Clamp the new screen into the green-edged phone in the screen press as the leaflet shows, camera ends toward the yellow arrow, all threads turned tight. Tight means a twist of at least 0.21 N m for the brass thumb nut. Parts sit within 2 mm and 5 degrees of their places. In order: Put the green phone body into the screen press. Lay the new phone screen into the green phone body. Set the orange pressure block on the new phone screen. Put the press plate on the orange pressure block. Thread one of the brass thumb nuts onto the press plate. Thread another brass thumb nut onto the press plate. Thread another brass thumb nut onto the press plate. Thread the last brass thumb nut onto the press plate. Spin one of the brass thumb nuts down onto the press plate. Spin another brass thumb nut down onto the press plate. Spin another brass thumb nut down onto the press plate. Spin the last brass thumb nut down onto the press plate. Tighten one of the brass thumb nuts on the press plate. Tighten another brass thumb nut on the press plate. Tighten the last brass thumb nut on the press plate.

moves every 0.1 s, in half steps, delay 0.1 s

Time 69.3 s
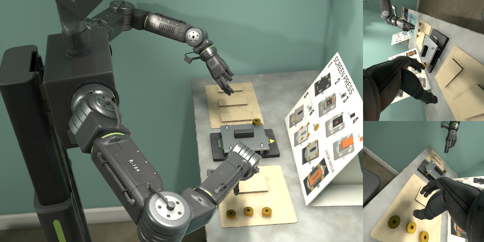C535 R520726485501600500499500600042t512512605i520567606m506566605r491534556l482533550e476667405 L524713602557582507488500599072t513503605i520419606m505418605r492466556l482467550e430662648

R484544452
R490534469
R494522483
hold
hold
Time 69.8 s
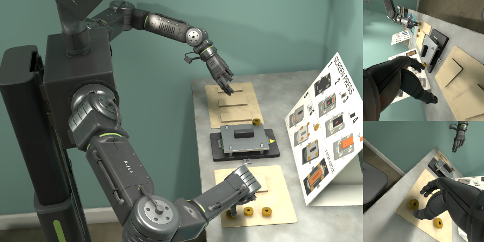C535 R518734477500600500496500600042t512512605i520567606m506566605r491534556l482533550e473667403 L524713602557582507488500599072t513503605i520419606m505418605r492466556l482467550e430662648

hold
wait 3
R499498503
R497498504
hold
hold
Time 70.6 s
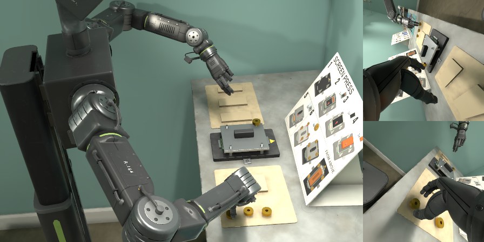C535 R518734477500600500496500600042t512512605i520567606m506566605r491534556l482533550e473667403 L524713602557582507488500599072t513503605i520419606m505418605r492466556l482467550e430662648

hold
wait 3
R497514499499498498500
R497528499
R497536499e508510507
R497534499
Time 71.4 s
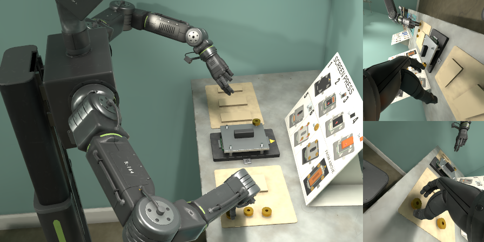C535 R518738477500600500495500600042t512512605i520567606m506566605r491534556l482533550e473668404 L524713602557582507488500599072t513503605i520419606m505418605r492466556l482467550e430662648

R497522499
hold
hold
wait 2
Rt500505500i500495500m500495500
hold
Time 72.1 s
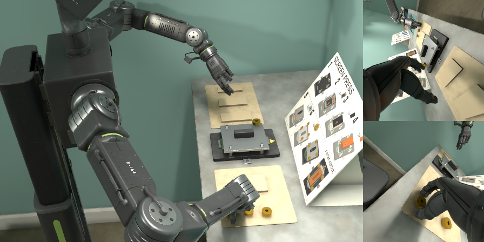C535 R517740477500600500495500600041t512512605i520567606m506566605r491534556l482533550e474669404 L524713602557582507488500599072t513503605i520419606m505418605r492466556l482467550e430662648

Rt500505500i500494500m500495500
Rt500504500i500494500m500495500
Rt500504500i500494500m500495500
Rt500504500i500494500m500495500
Rt500505500i500494500m500495500
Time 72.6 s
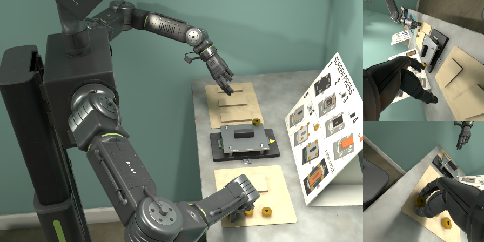C535 R517740477500600500495500600025t512519605i520557606m505558605r491534556l482533550e474669404 L524713602557582507488500599072t513503605i520419606m505418605r492466556l482467550e430662648

Rt500501500i500498500m500495500
Rt500501499i500497499m500499500
Rt501507498i499495498m500499499r500500499l500500499
Rt501512497i499494498m500497498r500500498l501500498
Rt501513497r500500497
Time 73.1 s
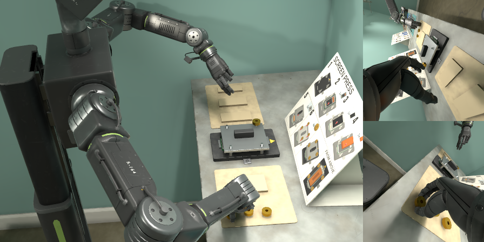C535 R517740477500600500495500600022t512520604i520554605m506555605r491534555l482533550e474669404 L524713602557582507488500599072t513503605i520419606m505418605r492466556l482467550e430662648

R498490501i499494499l501501498
R498476501t501509498r500500498l501500498
R498456501r500500498
R498434505r500500498l500500498
R498424525r500500498l500500498
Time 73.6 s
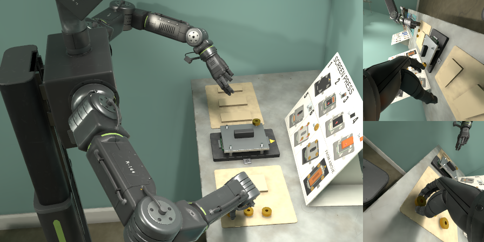C535 R517736477501600500495500600021t512521604i520555606m506555605r492533552l483533547e473666403 L524713602557582507488500599072t513503605i520419606m505418605r492466556l482467550e430662648

R500426557
R500442590r500501498l500501498
R500460615
R503474629e577538566
R503484633
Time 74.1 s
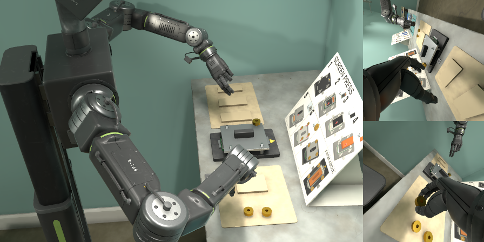C535 R518724492500600499495501600021t512521604i520555606m506555605r492534549l482534544e482670410 L524713602557582507488500599072t513503605i520419606m505418605r492466556l482467550e430662648

R502486636t502510498i499493498r500501499l500501499 L497498499
R502488636t502511498i499492498m499496499
R500488637t502512497r500501499
R500490637t501512497r500501499
R500490637i499492497
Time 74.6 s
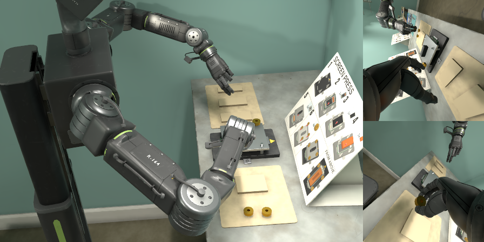C535 R519722519500600499495501600020t513522604i520555606m505554605r492535548l482535543e497677429 L524713602557582507488500599072t513503605i520419606m505418605r492466556l482467550e430662648

R502492636m500496498
R502494636e548512626
R502496636
R501496634
R501498630
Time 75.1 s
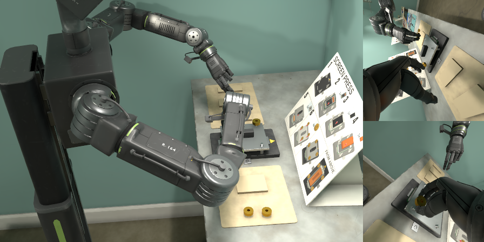C535 R520721547500600499495501600020t512522604i520555605m505554604r492536547l482535543e507680455 L524713602557582507488500599072t513503605i520419606m505418605r492466556l482467550e430662648

R500506615
R500518590
R499528560
R499532531
R498526510
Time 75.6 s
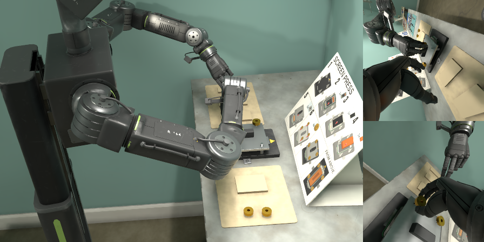C535 R520724567500600499495501600020t512522604i520555605m505554604r492536547l482535543e508682472 L524713602557582507488500599072t513503605i520419606m505418605r492466556l482467550e430662648

R498516501
Rt500508499i499494499m500498500
hold
hold
Rt501509498
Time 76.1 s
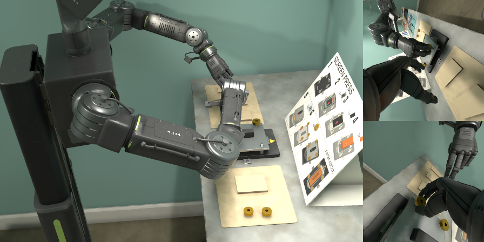C535 R520727568500600500495500600021t512521605i520555606m505555605r492536547l482535543e507683473 L524713602557582507488500599072t513503605i520419606m505418605r492466556l482467550e430662648

hold
hold
R500498496
R499498494
hold
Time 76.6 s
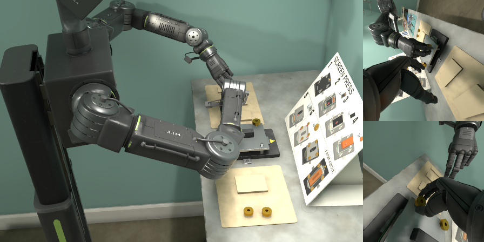C535 R520727568500600500495500600021t512521605i520555606m505555605r492536547l482535543e507683472 L524713602557582507488500599072t513503605i520419606m505418605r492466556l482467550e430662648

hold
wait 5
R501502497502500499500
R502506499502504499500
R502508499502510499500
R499508498502516499500
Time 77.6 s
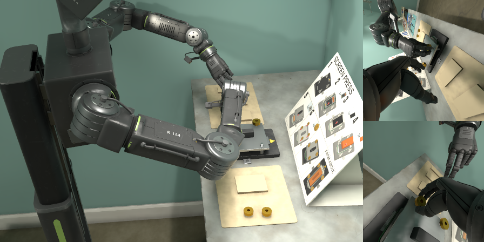C535 R521727568501600500496500600021t512521605i520555606m505555605r492536547l482535543e507684472 L524713602557582507488500599072t513503605i520419606m505418605r492466556l482467550e430662648

R499508498502520499500
R498506496502522499500
R498506496502520499500
R499504498500520500500
R499502498500540500500
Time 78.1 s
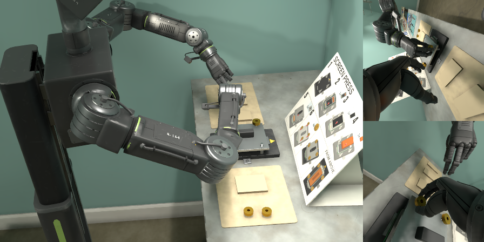C535 R521729568501600501509499600021t512521605i520555606m505555605r492536547l482535543e506686471 L524713602557582507488500599072t513503605i520419606m505418605r492466556l482467550e430662648

R497500499501564502500
R497500499503584501500t503509498e485528509
R499500498502590499500t503510498i499493498m500496499
R499498498502568499500t504511497m500496498
R499498498502540499500t504513497i498492498m500495498
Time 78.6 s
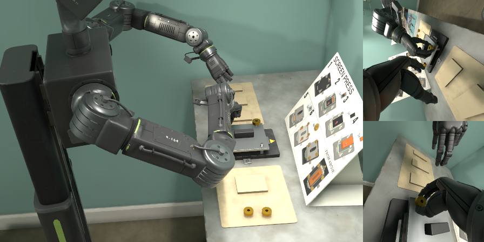C535 R521729568500600501553499585021t511521605i520554606m505554605r492536547l482535543e503691472 L524713602557582507488500599072t513503605i520419606m505418605r492466556l482467550e430662648

hold
hold
Rt503511498i499493498m500497499
Rt502509498i499494498m500498499
R497500499500504500500t501505499i500497499m500499499
R497500499500508500500t500501500i500500501m500499500
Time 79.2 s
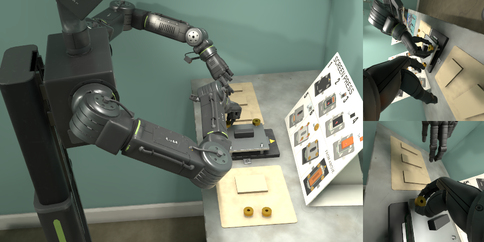C535 R521729568501600501563499578021t512521605i520554606m505554605r492536547l482535543e502692473 L524713602557582507488500599072t513503605i520419606m505418605r492466556l482467550e430662648

R497500499500512500500t500499500i500501500m500501500
R497500499500514500500t500499500i500502500m500502500e503496507
R497500499500514500500t501498500i500502500m500502500
R499498498500514500500t501498500i500503500m500503500e510484507
R498490496t501492499i500510499m500508500r500500501l500500501e513476505
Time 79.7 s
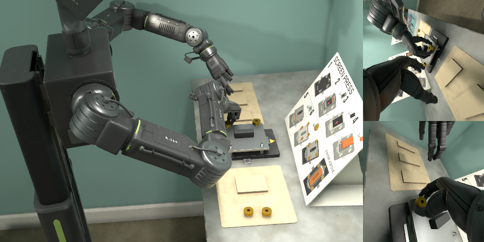C535 R521730568501600501569499572026t512518605i520557606m505556605r492536547l482535543e503691474 L524713602557582507488500599072t513503605i520419606m505418605r492466556l482467550e430662648

R498474496500506500500t501493500i500510499m500510500r500498505l500498505e523460502
R501460484500500500500t500496500r500499504l500499503e527454487
R507450464500492500500t500499500e525456464
R515458433500482500500r500500502l500500501e519462427
R523474399500472500500
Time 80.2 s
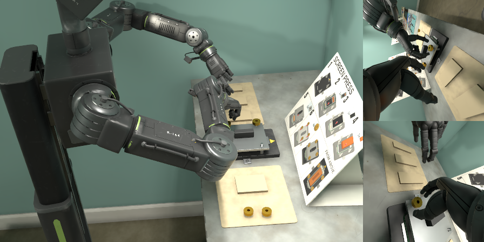C535 R521724565501600501570499572042t513512604i520567605m505567605r492535551l482534546e507683469 L524713602557582506488500599072t513503605i520419606m505418605r492466556l482467550e430662648

R528488376500464500500
R531498362498460501500r500500502l500500501e481480359
R533502357498458501500i500499500r500499503l501499503e472472361
R534504356498458501500
R534502356500458500500l500500501
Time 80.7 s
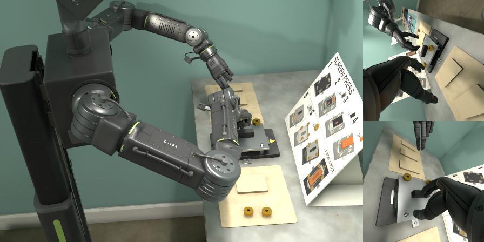C535 R527722540501600500549499587042t513512604i520567605m505567605r492534555l482533549e504678442 L524713602557582507488500599072t513503605i520419606m505418605r492466556l482467550e430662648

R534502356500458500500
R534502356500460500500
R534502356500460500500
R534502356500460500500l501500501
R534502356500458500500
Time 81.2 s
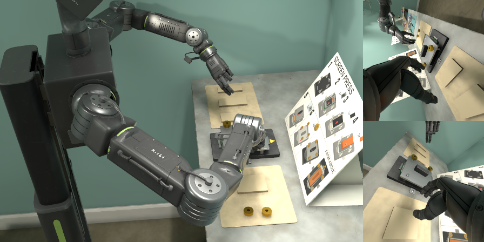C535 R534723512501600500523500597042t513512604i520566605m505567605r492533556l482533550e495671422 L524713602557582507488500599072t513503605i520419606m505418605r492466556l482467550e430662648

R533510359500460500500
R532522366500464500500
R528538381500472500500
R522548406500480500500
R514550431
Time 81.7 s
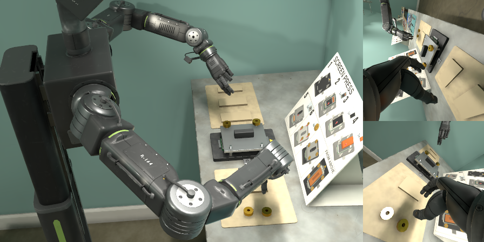C535 R541727485501600501498499600042t513512604i520566605m505567605r492533556l483533550e488670415 L524713602557582507488500599072t513503605i520419606m505418605r492466556l482467550e430662648

R508542456498494501500
R503530474
Re504502505
hold
hold
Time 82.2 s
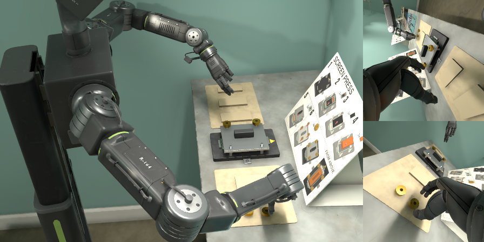C535 R543734478500600500494500600042t513512604i520566605m505567605r492533556l483533550e487671415 L524713602557582507488500599072t513503605i520419606m505418605r492466556l482467550e430662648

hold
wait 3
R497500504
hold
hold
hold
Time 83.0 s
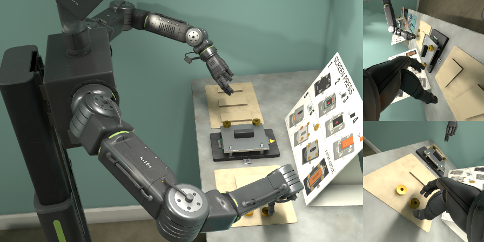C535 R543734478500600500495500600042t513512604i520566605m505567605r492533556l483533550e488671415 L524713602557582507488500599072t513503605i520419606m505418605r492466556l482467550e430662648

hold
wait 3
R496512500
R493526499
R493534499500502500500
R495534498
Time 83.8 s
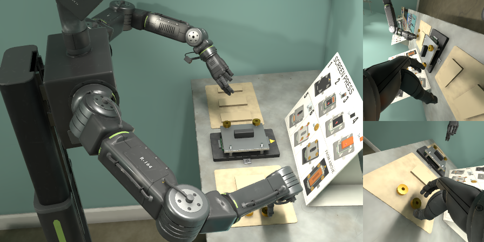C535 R543737478500600500495500600042t513512604i520566605m505567605r492533556l483533550e487673415 L524713602557582507488500599072t513503605i520419606m505418605r492466556l482467550e430662648

hold
R497512499
hold
hold
hold
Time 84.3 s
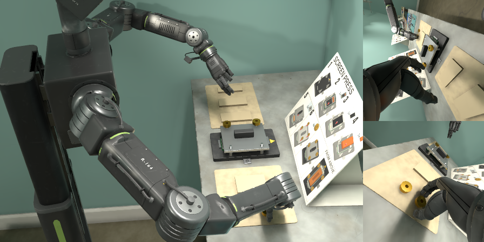C535 R542740478500600500495500600042t513512604i520566605m505567605r492533556l483533550e487674416 L524713602557582507488500599072t513503605i520419606m505418605r492466556l482467550e430662648

hold
Rt500505500i500495500m500495500
hold
Rt500505500i500495500m500495500
Rt500504500i500495500m500496500
Rt500504500i500495500m500496500
Rt500504500i500495500m500496500
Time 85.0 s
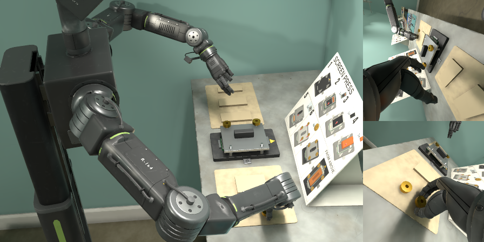C535 R542740478500600500495500600029t513518604i520559605m505560605r492533556l483533550e487674416 L524713602557582507488500599072t513503605i520419606m505418605r492466556l482467550e430662648

Rt500504500i500495500m500496500
Rt500504500i500495500m500496500
Rt500499500i500500499m500496500
Rt500499500m500495500
Rt500505499i500496499m500500499
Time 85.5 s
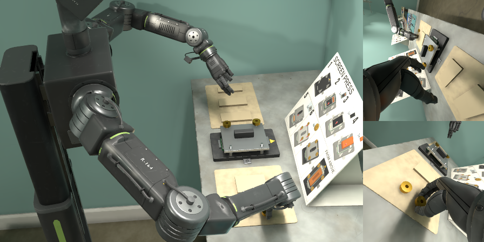C535 R542740478500600500495500600023t512520605i520556605m505555605r492533556l483533550e487674416 L524713602557582507488500599072t513503605i520419606m505418605r492466556l482467550e430662648

Rt501511498i499494500m500499499r500500498l500500498
Rt501510498r500500497
Rt501509498i499495499m500497499l500500498
R498490501t501509498i499494498r500500497l500500498
R498476501
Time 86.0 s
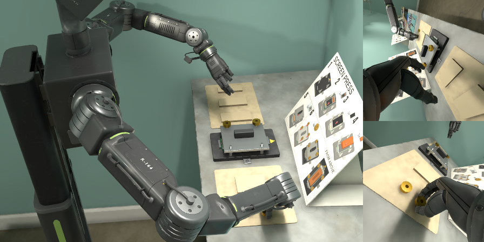C535 R542740478500600500495500600021t512521604i520555606m505555605r492533553l482533548e487674416 L524713602557582507488500599072t513503605i520419606m505418605r492466556l482467550e430662648

R500456504r500500498l501500498
R500436513t501510498i499493498r500500498l501501498
R501430539r500500498e516476506
R503438573m500497499r500500498l500500498e532484525
R505454606r500501498l500500498e549496548
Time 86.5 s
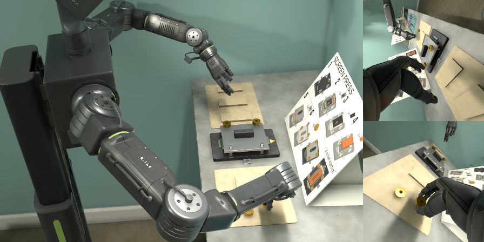C535 R543731481500600500495500600020t512522605i520555606m505555605r492533550l483534545e489670416 L524713602557582507488500599072t513503605i520419606m505418605r492466556l482467550e430662648

R507468625t502511497
R507476634l500501499
R507482638m500496499r499501499
R505486639t502512497i499492498
R507488638l500501499e555506598
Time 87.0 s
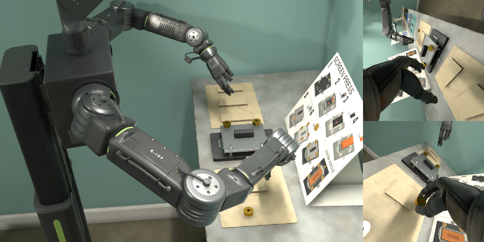C535 R544725507500600500495500600020t512522604i520555606m505554605r492535548l482534543e500672431 L524713602557582507488500599072t513503605i520419606m505418605r492466556l482467550e430662648

R506490636r500501499
R508492631
R505496619
R505500601
R502508576
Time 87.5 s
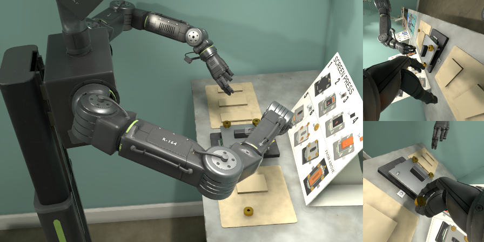C535 R546724533500600499495500600020t512522604i520555606m505554605r492536547l482535542e509673451 L524713602557582507488500599072t513503605i520419606m505418605r492466556l482467550e430662648

R500514548
R498516525
hold
hold
hold
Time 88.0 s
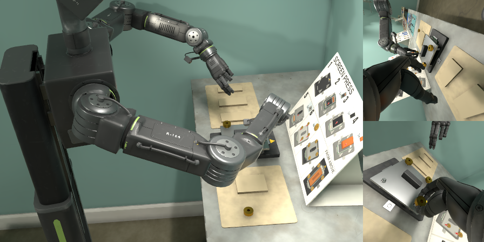C535 R547726542500600500495500600020t512522604i520555606m505554605r492536547l482535542e510675457 L524713602557582507488500599072t513503605i520419606m505418605r492466556l482467550e430662648

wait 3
R498498496
R499498494
Ri499491497r500501500
hold
hold
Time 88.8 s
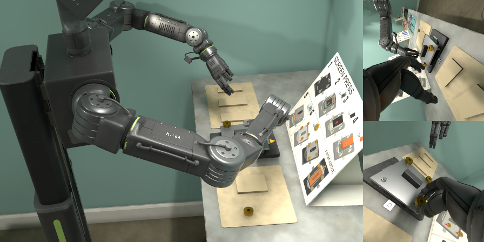C535 R547726542500600500495500600020t512522604i521554605m505554605r492536547l482535542e510675457 L524713602557582507488500599072t513503605i520419606m505418605r492466556l482467550e430662648

hold
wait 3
R499502498505500502500
R499508498508502503500
R499510498508510503500
R499510498505518502500
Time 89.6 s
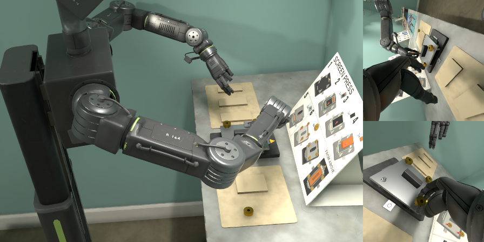C535 R547727542499600503497497600020t512522604i521554605m505554605r492536547l482535542e509676456 L524713602557582507488500599072t513503605i520419606m505418605r492466556l482467550e430662648

R499510498503522501500
R497510499500524500500e500494491
R497506499500520500500e501494493
R497504499500520500500
R497502499500540500500
